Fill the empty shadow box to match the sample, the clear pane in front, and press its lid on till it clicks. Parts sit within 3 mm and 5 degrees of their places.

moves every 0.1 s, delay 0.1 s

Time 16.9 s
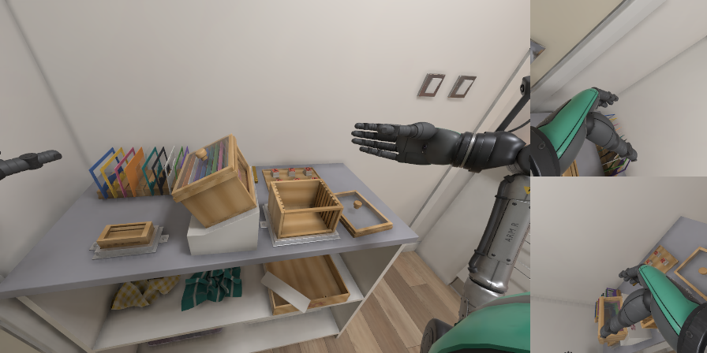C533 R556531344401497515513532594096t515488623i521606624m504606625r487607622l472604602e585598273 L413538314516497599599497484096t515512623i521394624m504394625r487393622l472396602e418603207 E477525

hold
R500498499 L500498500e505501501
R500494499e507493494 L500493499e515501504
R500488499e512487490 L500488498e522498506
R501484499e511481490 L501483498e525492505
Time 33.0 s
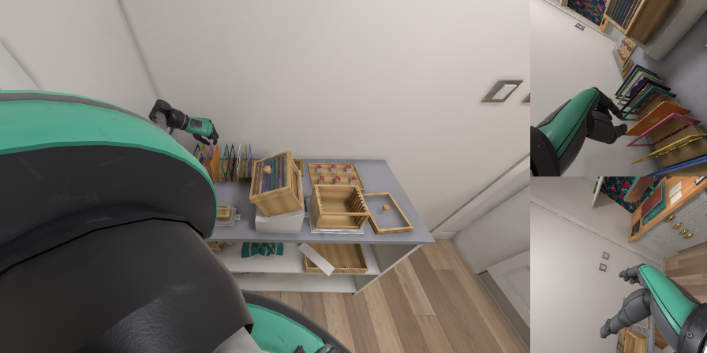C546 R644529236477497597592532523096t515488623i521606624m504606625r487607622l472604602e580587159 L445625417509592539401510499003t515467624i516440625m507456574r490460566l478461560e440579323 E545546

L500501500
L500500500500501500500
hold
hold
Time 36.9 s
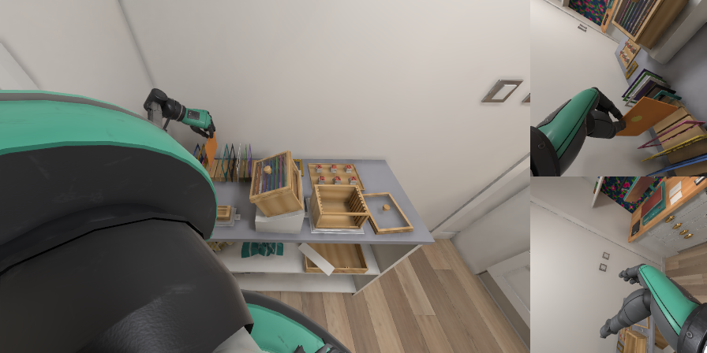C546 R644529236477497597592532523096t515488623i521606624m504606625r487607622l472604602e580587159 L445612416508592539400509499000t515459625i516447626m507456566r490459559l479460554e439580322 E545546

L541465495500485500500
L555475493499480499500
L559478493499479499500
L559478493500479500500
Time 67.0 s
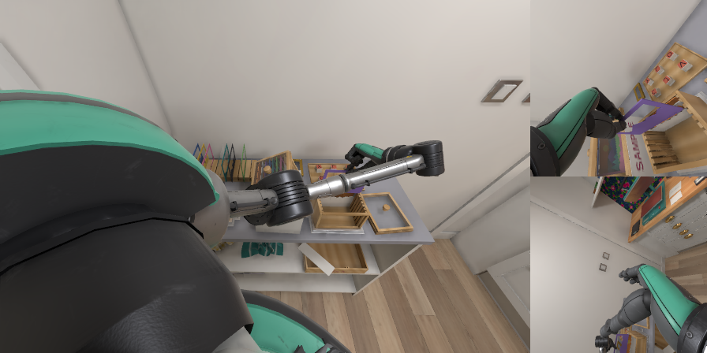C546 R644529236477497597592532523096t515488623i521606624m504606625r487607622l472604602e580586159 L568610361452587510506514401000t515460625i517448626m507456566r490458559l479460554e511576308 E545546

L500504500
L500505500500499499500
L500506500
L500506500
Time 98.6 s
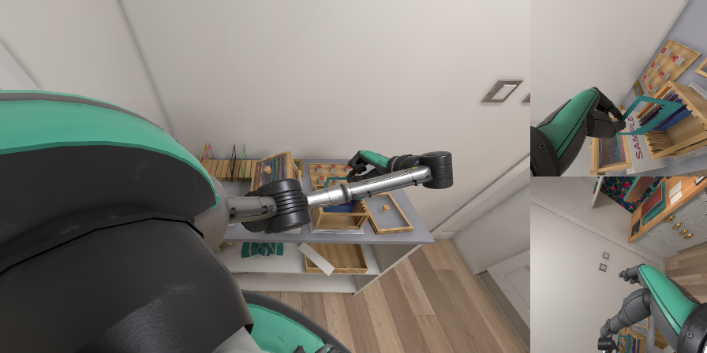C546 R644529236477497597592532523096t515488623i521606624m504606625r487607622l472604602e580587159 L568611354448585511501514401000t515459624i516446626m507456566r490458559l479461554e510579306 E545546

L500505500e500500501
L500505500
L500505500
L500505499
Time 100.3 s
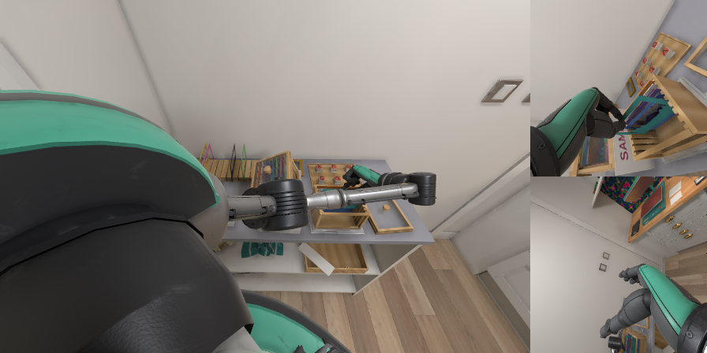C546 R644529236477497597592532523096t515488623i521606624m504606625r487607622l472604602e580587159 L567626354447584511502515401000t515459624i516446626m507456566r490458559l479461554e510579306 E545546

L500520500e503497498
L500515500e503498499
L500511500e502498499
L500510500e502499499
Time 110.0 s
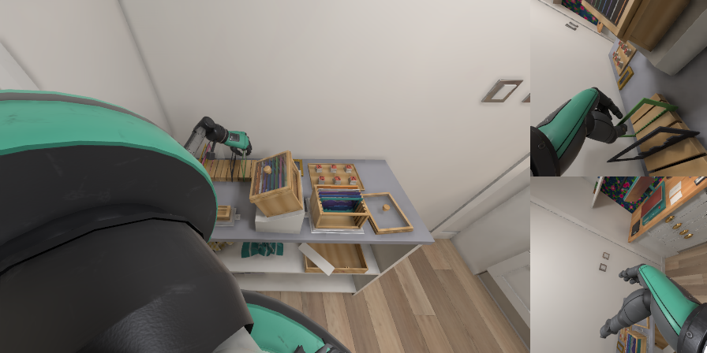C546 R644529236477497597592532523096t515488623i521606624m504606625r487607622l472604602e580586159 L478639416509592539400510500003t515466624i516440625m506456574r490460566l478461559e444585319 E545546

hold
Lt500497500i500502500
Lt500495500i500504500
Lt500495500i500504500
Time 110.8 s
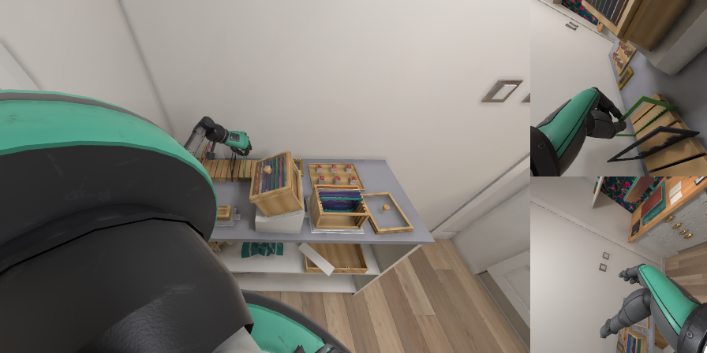C546 R644529236477497597592532523096t515488623i521606624m504606625r487607622l472604602e580587159 L478639416509592539400510500000t515460625i516445626m506456574r490460566l478461559e444585319 E545546

Lt501494497i501506497m500500497r500500497l501499498
L500499500i501505497
L500491500t501490497i501506498m500500497r500500497l501500497
L500482500m500500497r500500497l500500498
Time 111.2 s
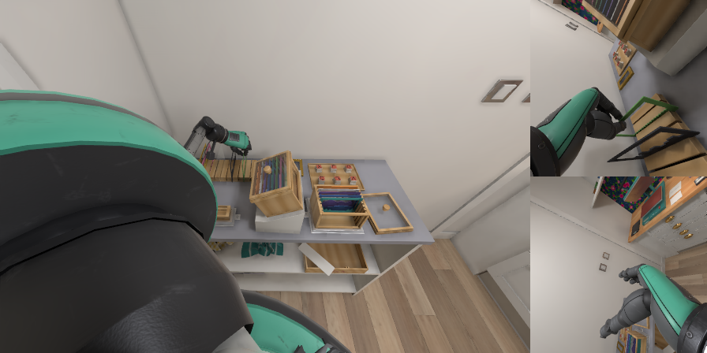C546 R644529236477497597592532523096t515488623i521606624m504606625r487607622l472604602e580586159 L478638416509592539400510500000t515460624i517447626m506456571r490460563l479460557e444585318 E545546

L500474500m500500497l500500498
L500468499
L500459500i501508497m500500498r499499498l500499498
L502452500500499499500
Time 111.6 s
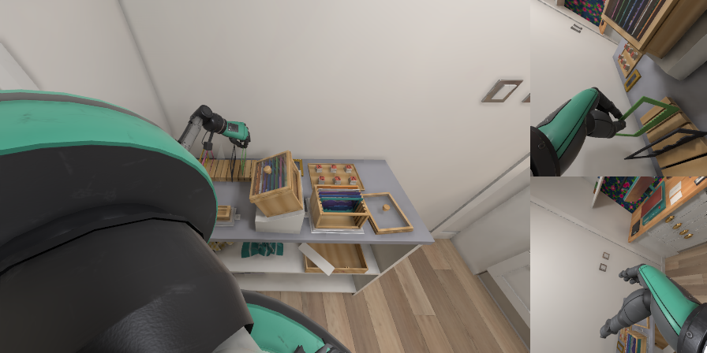C546 R644529236477497597592532523096t515488623i521606624m504606625r487607622l472604602e580586159 L478626416509592539400510499000t515458624i517446626m506456568r491460561l479460555e441585318 E545546

L514454499500496499500
L529464498500492499500
L547479498500488499500
L560493498500484499500
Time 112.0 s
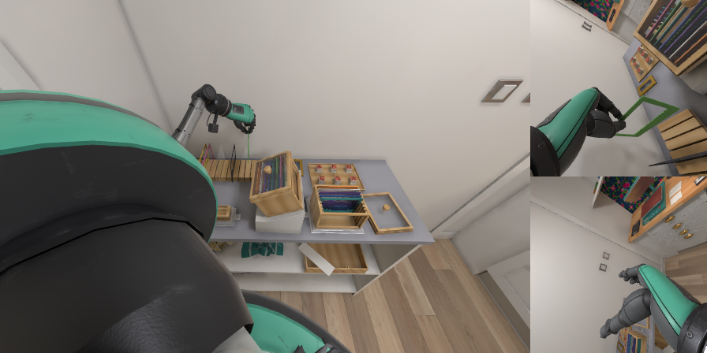C546 R644528236477497597592532523096t515488623i521606624m504606625r487607622l472604602e580587159 L487608416506591540401511490000t515459625i516446626m506456567r490459559l478459554e439583319 E545546

L565499497500482499500
L565499496501482498500e536512498
L564499493501482498500e541512496
L563499488501481498500
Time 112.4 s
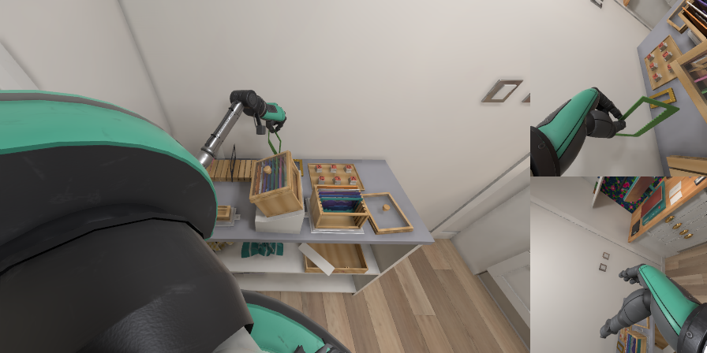C546 R644529236477497597592532523096t515488623i521606624m504606625r487607622l472604602e580587159 L514608414496591540407512465000t515459624i516446626m506456567r490459559l478459554e451588319 E545546

L562499482501480499500
L561499477501480499500
L559499471500479499500
L555500466500478499500
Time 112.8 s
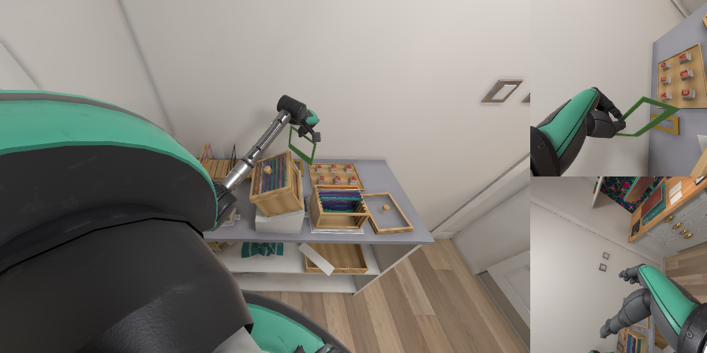C546 R644529236477497597592532523096t515488623i521606624m504606625r487607622l472604602e580587159 L540607406486591538422513439000t515459624i516446626m506456567r490459559l478459554e471591316 E545546

L549500458500476500500e537498488
L542500451500475500500e525492498
L531499446500473500500e520489503
L522500443499472500500e522488502
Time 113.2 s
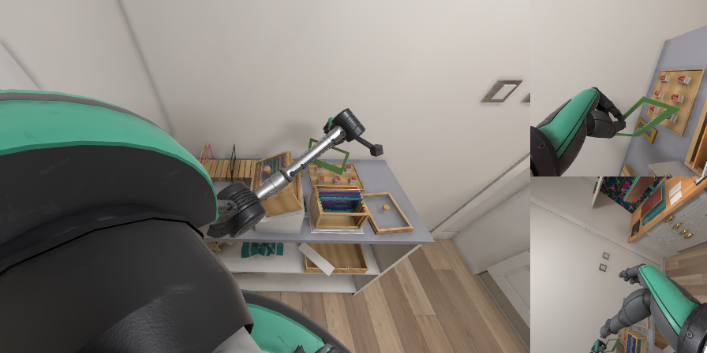C546 R644529236477497597592532523096t515488623i521606624m504606625r487607622l472604602e580587159 L559607387474592531449514415000t515459624i516446626m506456567r490459559l478459554e486591311 E545546

L516501442499473501500e529492492
L513501443499474501500e534495482
L512501449498477501500
L509500458498481501500e527492485
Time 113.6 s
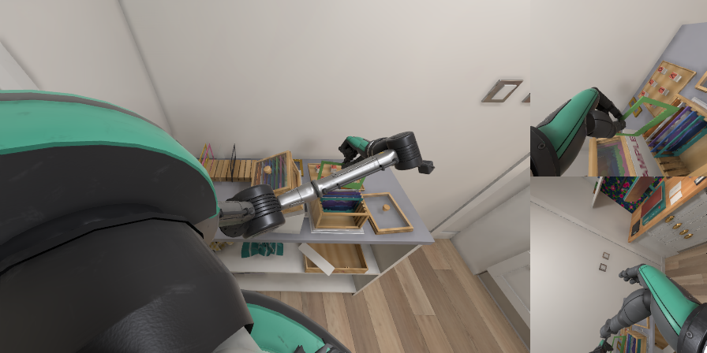C546 R644529236477497597592532523096t515488623i521606624m504606625r487607622l472604602e580587159 L566607362465592519486515402000t515459624i516446626m506456567r490459559l478459554e498587308 E545546

L505505472498487501500e516492494
L502509485499493501500e508496497
L500508494499497501500
hold
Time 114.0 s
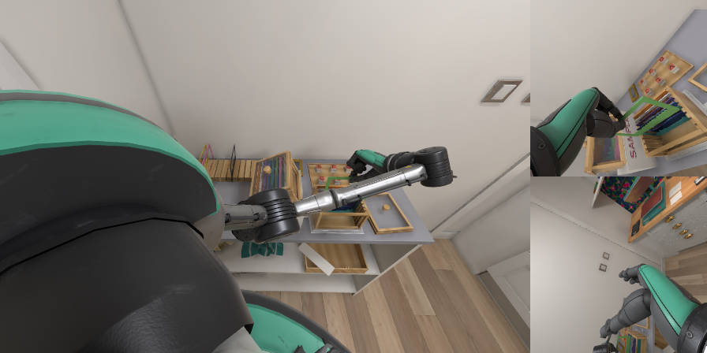C546 R644529236477497597592532523096t515488623i521606624m504606625r487607622l472604602e580587159 L568609351461591512502514401000t515459624i516446626m506456567r490459559l478459554e505585304 E545546

hold
L501500500499500500500
hold
hold
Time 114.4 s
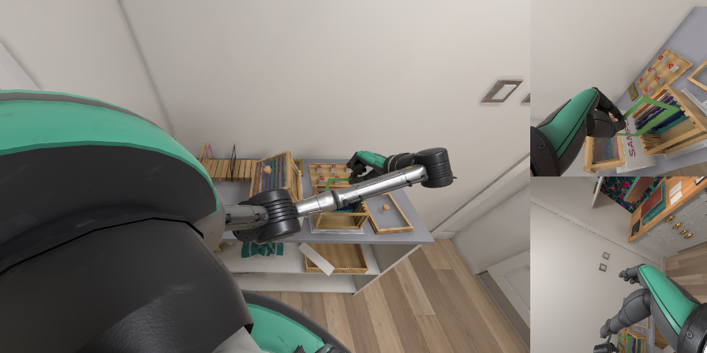C546 R644529236477497597592532523096t515488623i521606624m504606625r487607622l472604602e580587159 L568609351461591511503513401000t515459624i516446626m506456567r490459559l478459554e505585303 E545546

L499499500t501493498m500500499r500499499l501501500
Lt501494498i501506498
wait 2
Lt501494499l501501500
L500500500
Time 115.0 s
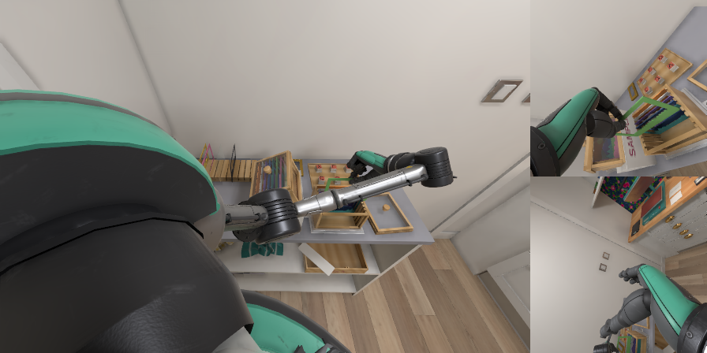C546 R644529236477497597592532523096t515488623i521606624m504606625r487607622l472604602e580587159 L568609351461591511503513401000t515459624i516446626m506456566r490458559l479460554e505585303 E545546

hold
hold
hold
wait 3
L500502499500499501500
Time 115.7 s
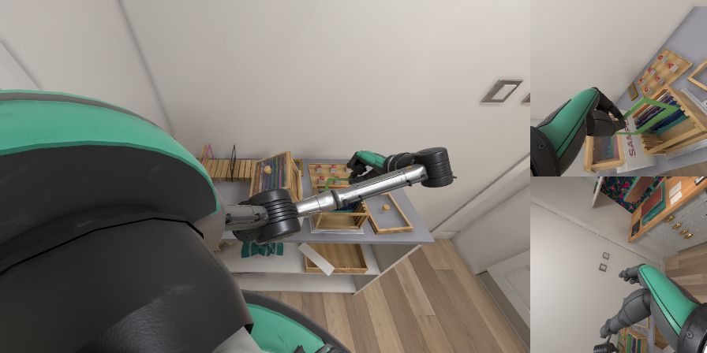C546 R644529236477497597592532523096t515488623i521606624m504606625r487607622l472604602e580587159 L568609351461591511503513401000t515459625i516446626m506456566r490458559l479461554e505585303 E545546

L500505499499498501500e502496503
L501506499499498501500e502495505
L500505500499498501500e502496504
L499505500e501499502
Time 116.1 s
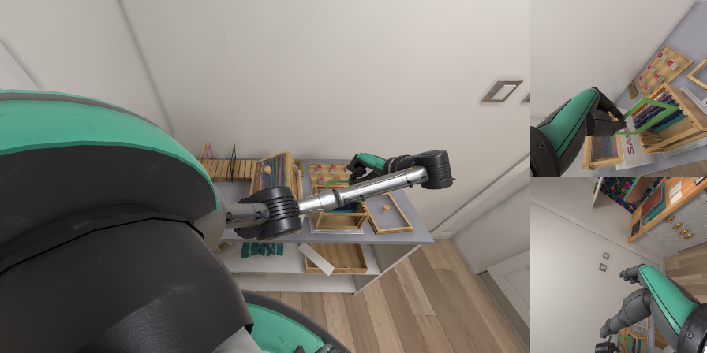C546 R644529236477497597592532523096t515488623i521606624m504606625r487607622l472604602e580587159 L568611350459591509505512401000t515459625i516446626m506456566r490458559l479461554e506584304 E545546

L499504500499499500500
L500505500
L500505500
L500505500
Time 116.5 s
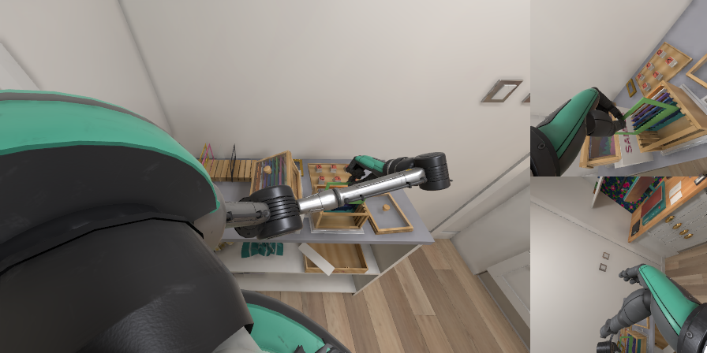C546 R644529236477497597592532523096t515488623i521606624m504606625r487607622l472604602e580587159 L568613350459591507506511401000t515459625i516446626m506456566r490458559l479461554e506583305 E545546

L500505500
L500504500
hold
hold
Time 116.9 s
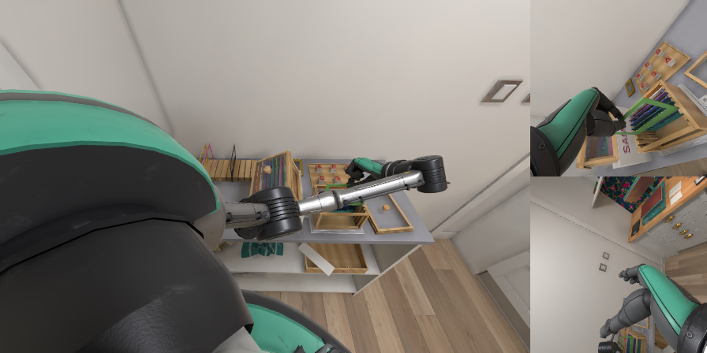C546 R644529236477497597592532523096t515488623i521606624m504606625r487607622l472604602e580587159 L568615350459591507506511401000t515459625i516446626m506456566r490458559l479461554e506584304 E545546

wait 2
L499507499
L499515499
L500523500
L500527500e498500502
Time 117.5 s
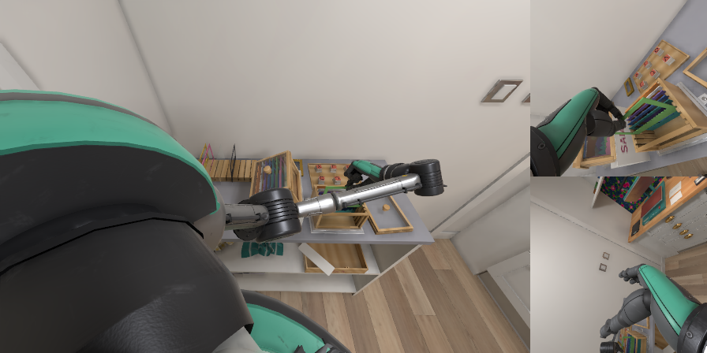C546 R644529236477497597592532523096t515488623i521606624m504606625r487607622l472604602e580587159 L567619350459591507506511401000t515459625i516446626m506456566r490458559l479461554e506585303 E545546

L500528499e498500503
L499526500
L499521500500500500500
L500515500
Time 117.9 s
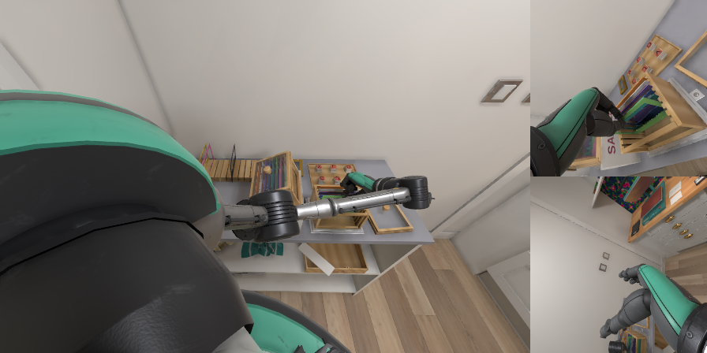C546 R644529236477497597592532523096t515488623i521606624m504606625r487607622l472604602e580587159 L567631350458591507506511401000t515459625i516446626m506456566r490458559l479461554e505585303 E545546

L500511499
L500509499e500499501
L500505500
hold
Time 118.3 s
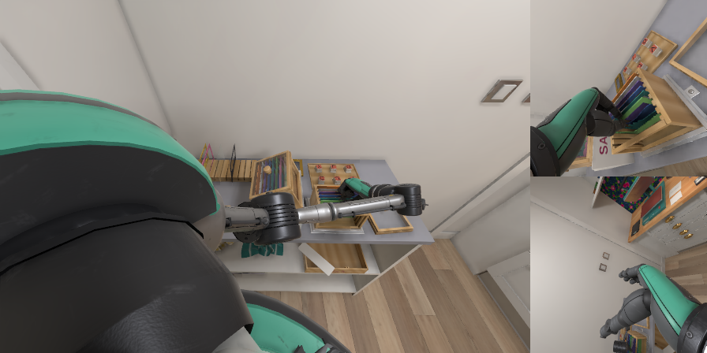C546 R644529236477497597592532523096t515488623i521606624m504606625r487607622l472604602e580587159 L567636350458591508506511401000t515458625i516445626m506456566r490458559l479461554e506585302 E545546

L500500500
hold
Lt501496499i501505499
Lt500499500i500502500
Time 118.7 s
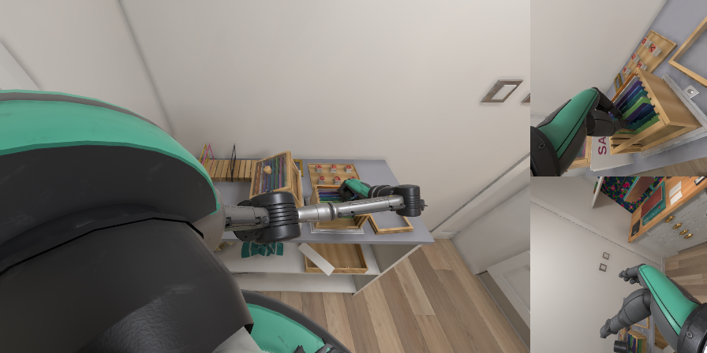C546 R644529236477497597592532523096t515488623i521606624m504606625r487607622l472604602e580587159 L567637350458591508506511401000t515458625i516445626m506456566r490458559l479461554e506585303 E545546

L500500499t500501500i500499500
L499500498t500501500
L499500497t500502500i500498500
Lt500503500i500497499
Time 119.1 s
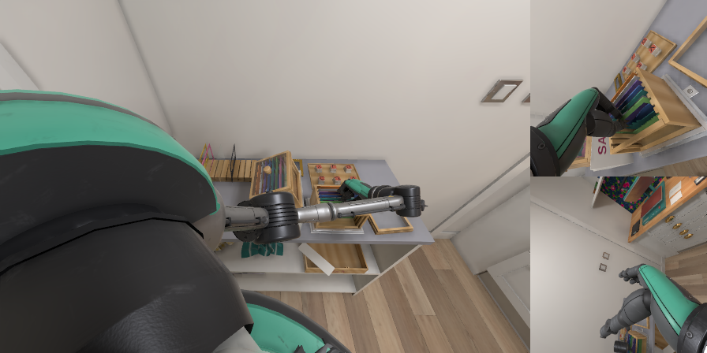C546 R644529236477497597592532523096t515488623i521606624m504606625r487607622l472604602e580587159 L567637350459591508506511401000t515459625i516445627m506456566r490458559l479461554e506585302 E545546

L500498497t500507500i499491500m500500501r500500501l500500501
L500494497t500506499i499493497m500501504r500500503l500500502
L499488499i499493497m500501505r500500504l500501502
L499480501i499496498m500500505l500500502
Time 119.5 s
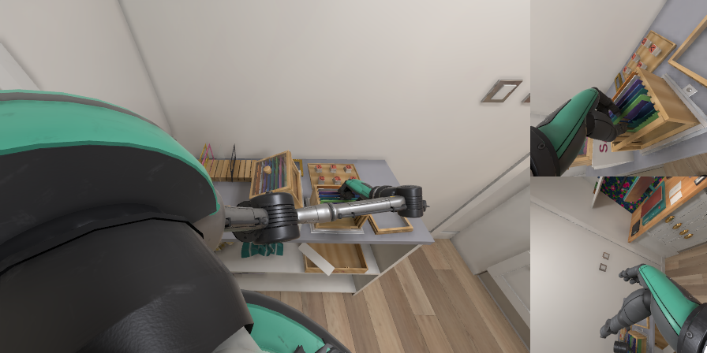C546 R644529236477497597592532523096t515488623i521606624m504606625r487607622l472604602e580587159 L567635349458591508506511401003t515466625i516438625m506457569r490459561l479461555e505585302 E545546

L499475506498502501500i499500501m500500502r500500502l500500502
L496478523495508501500i500504502m500500502r500500502
L492485540491513502500m500500502r500500502l501500502
L489490553488517503500
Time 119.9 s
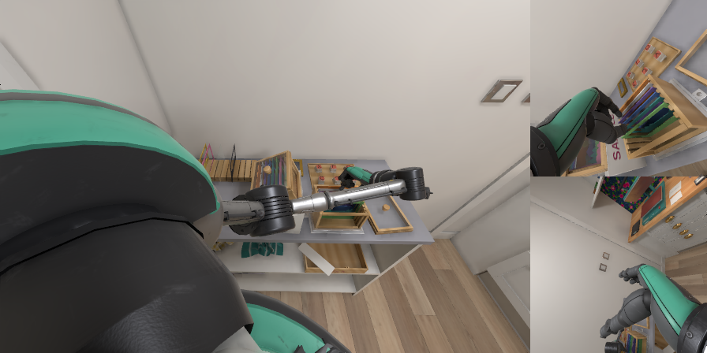C546 R644529236477497597592532523096t515488623i521606624m504606625r487607622l472604602e580587159 L566626355458591506498506400004t515467624i515437626m506457572r490459564l478462557e503585307 E545546

L488493559486520503500r500501501
L487494561486521503500r500501501l500499501
L486494561486522502500m500500501
L482492559486523501500
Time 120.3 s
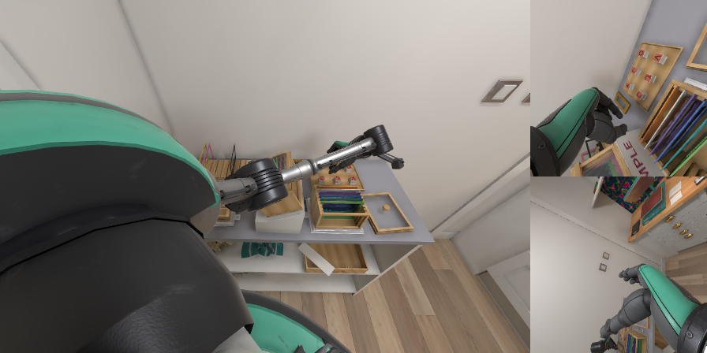C546 R644529236477497597592532523096t515488623i521606624m504606625r487607622l472604602e580587159 L561623380454589500469484406004t515467624i516440626m506457574r490459565l479461559e499578318 E545546

L474490555487523501500
L464489547489523500500
L454487538491523498500
L446486526494522496500e449508518
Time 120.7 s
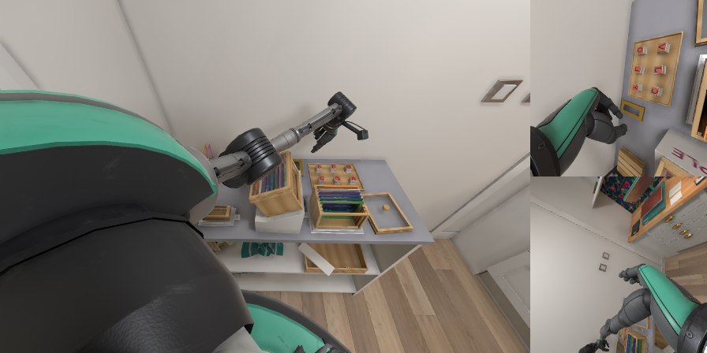C546 R644529236477497597592532523096t515488623i521606624m504606625r487607622l472604602e580587159 L548619402452588499441467427003t515467624i516440626m506457574r490459566l479461559e495567328 E545546

L441485516496520496500
L439485507497518495500
L439485502497516495500
L439485500497515495500
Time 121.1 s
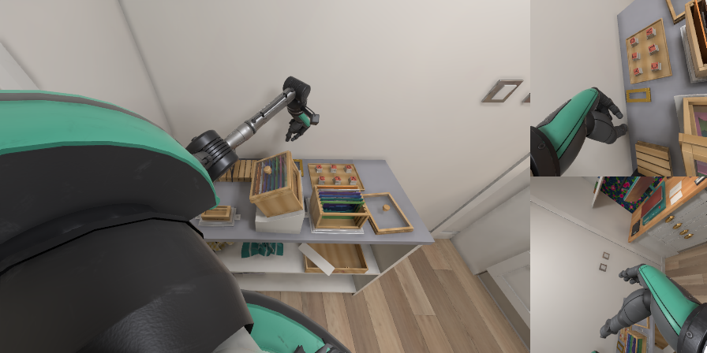C546 R644529236477497597592532523096t515488623i521606624m504606625r487607622l472604602e580587159 L523612409460591507420468450003t515467624i516440626m506457574r490459566l479461559e471572333 E545546

L439485499497515495500
L438486500497516495500
L438486500497516495500
L438487500497515495500
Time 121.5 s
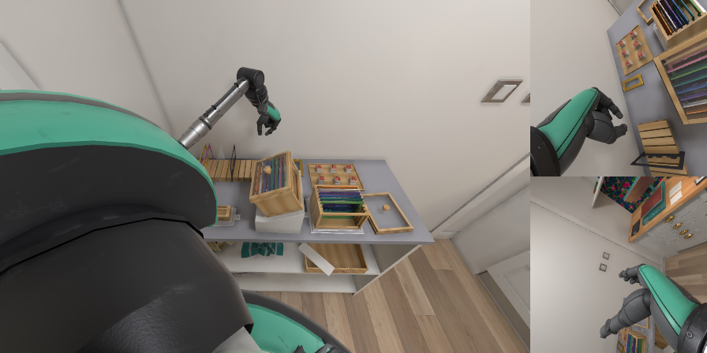C546 R644529236477497597592532523096t515488623i521606624m504606625r487607622l472604602e580587159 L497606409469594513408474471003t515467624i516440626m506457574r490459566l479461559e447572331 E545546

L438488501498514494500
L437492503502513494500
L437497504506511493500e473501483
L437503505510507491500e478511478
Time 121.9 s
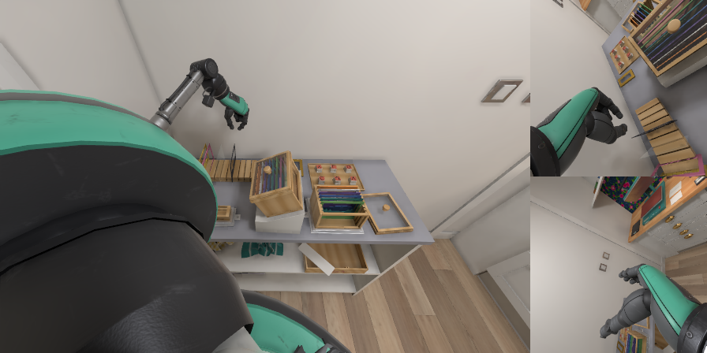C546 R644529236477497597592532523096t515488623i521606624m504606625r487607622l472604602e580587159 L470601411482596521402483491003t515467624i516440626m506457574r490459566l479461559e430568326 E545546

L437510507514504490500
L439520507517502490500
L445529507517501490500
L463544505511500494500
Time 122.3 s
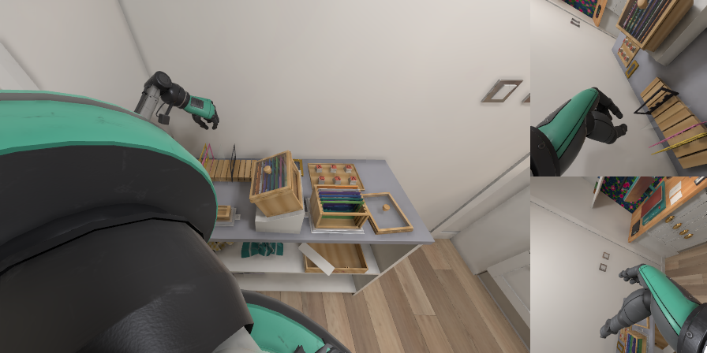C546 R644529236477497597592532523096t515488623i521606624m504606625r487607622l472604602e580587159 L445605415499590544400501497004t515467624i516440626m506457574r490459566l479461559e423574316 E545546

L481555502505499497500
L494553501
L499544500
L500531499
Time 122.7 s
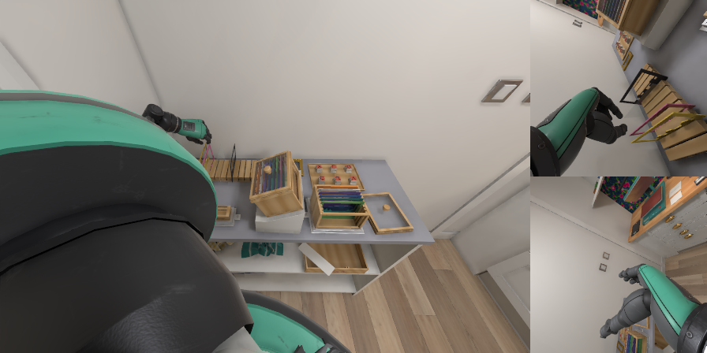C546 R644529236477497597592532523096t515488623i521606624m504606625r487607622l472604602e580586159 L438625416504586551400506497004t515467624i516440626m506457574r490459566l479461559e426580313 E545546

L500520499500500501500
L500511499
L500505499
hold
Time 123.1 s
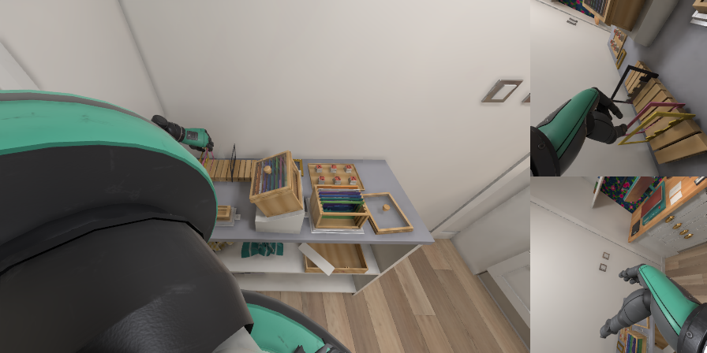C546 R644529236477497597592532523096t515488623i521606624m504606625r487607622l472604602e580586159 L438633416503586551400506497004t515467624i516440626m506457574r490459566l479461559e428581314 E545546

hold
hold
L499504501
L498508502
L499509502
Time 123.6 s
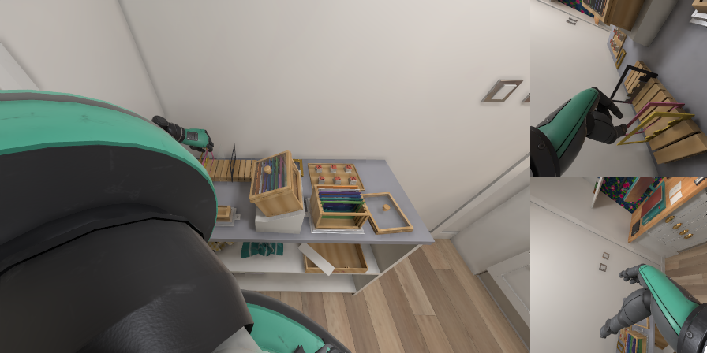C546 R644529236477497597592532523096t515488623i521606624m504606625r487607622l472604602e580587159 L438634416503586551400505497004t515467624i516440626m506457574r490459566l479461559e429581314 E545546

L500508501
L500507500
L499506499
L500503500
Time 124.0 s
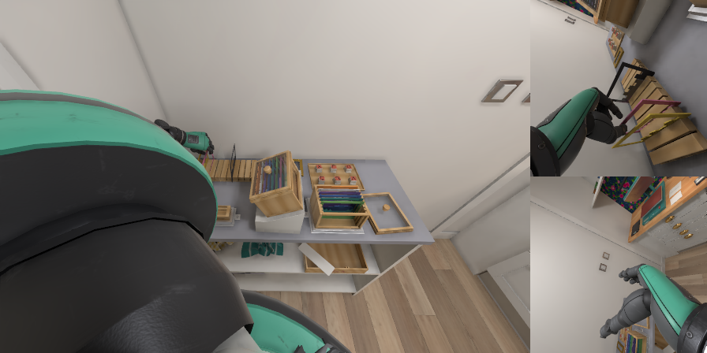C546 R644529236477497597592532523096t515488623i521606624m504606625r487607622l472604602e580587159 L437638416503586551400506497004t515467624i516440626m506457574r490459566l479461559e430580316 E545546

L500501500
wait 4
Lt500495500i500505500
hold
Lt500495500i501506500
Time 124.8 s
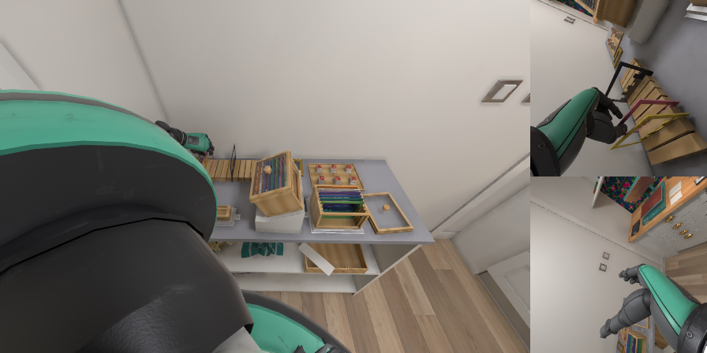C546 R644529236477497597592532523096t515488623i521606624m504606625r487607622l472604602e580586159 L437639416503586551400505497002t515466624i516441626m506457574r490459566l479461559e430580316 E545546

Lt500495500i501506500
Lt500496500
Lt500498499
Lt501495498i501506498m500500498r500500499l500500499
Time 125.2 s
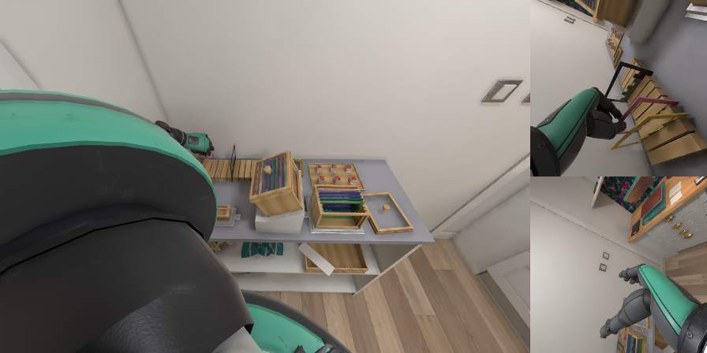C546 R644529236477497597592532523096t515488623i521606624m504606625r487607622l472604602e580586159 L437639416503586551400505497000t515461625i516446626m506457574r490459566l479461559e430580316 E545546

Li501507498m500500497r500500497l500500497
L500495500t501493498i501507498m500500497
L500486500m500500497r500500497l501500497
L500478500m500500497r500500497
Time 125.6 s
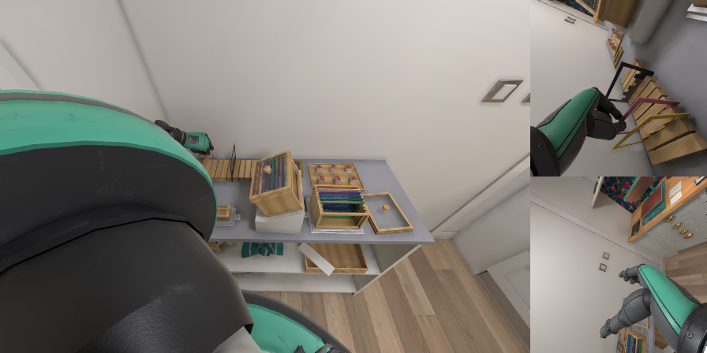C546 R644529236477497597592532523096t515488623i521606624m504606625r487607622l472604602e580587159 L437637416503586551400506497000t515461624i517448626m506457571r490460563l479461557e430581316 E545546

L500472499m500500497l500499498
L500463500
L501454500m500499498r500499498l500499499
L509452499500497499500
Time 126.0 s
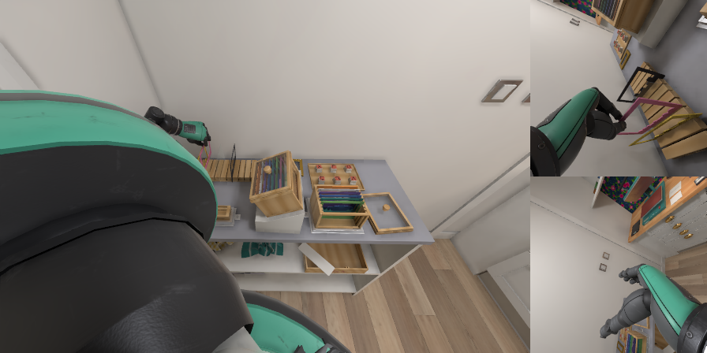C546 R644529236477497597592532523096t515488623i521606624m504606625r487607622l472604602e580587159 L437623416503586551400505497000t515461624i517448626m506457568r490459560l478460554e427580314 E545546

L522459498500492499500
L539472497500487499500
L555488496501481499500
L563497496501478499500
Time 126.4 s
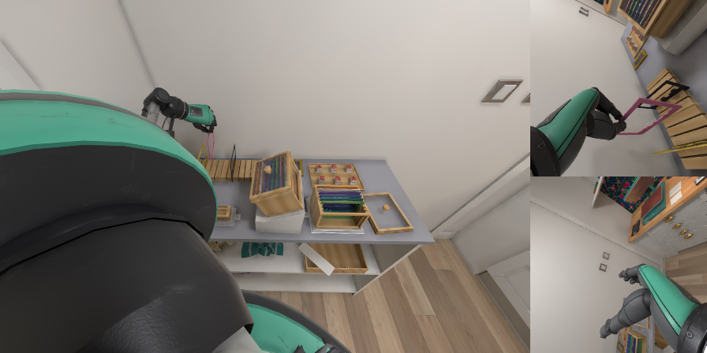C546 R644528236477497597592532523096t515488623i521606624m504606625r487607622l472604602e580587159 L449608416496586551402506482000t515461624i517448626m506456567r490459559l479459554e425582310 E545546

L566500496502477498500
L566499496502478498500
L565499495502479498500e537518502
L565499495502481498500e545517505
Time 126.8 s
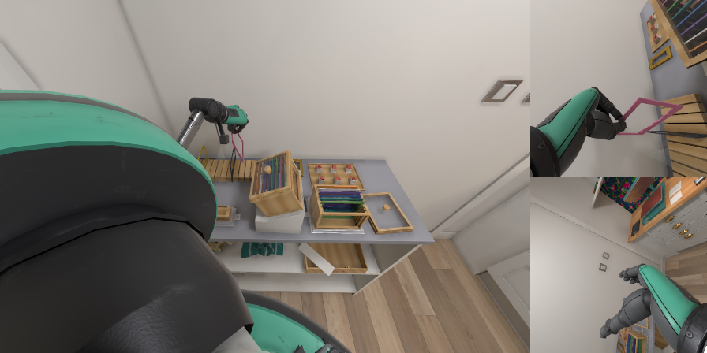C546 R644529236477497597592532523096t515488623i521606624m504606625r487607622l472604602e580587159 L477608414480585548414507450000t515461624i517448626m506456567r490459559l479459554e433590306 E545546

L565499494502484498500e549513506
L564499493501486499500
L563499492501489499500
L563499491501492499500
